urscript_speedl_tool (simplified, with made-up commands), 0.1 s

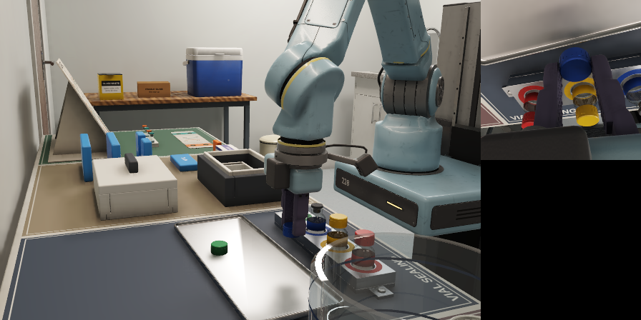R 80 238 614, -1 100 0, -34 -1 94, 24. Camera 308, 0 23 97, 100 -1 0

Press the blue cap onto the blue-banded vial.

speedl(in_tool([-0.161, 0.142, -0.055, 0.00, 0.00, 0.00]), a=5)
rq_move(254)
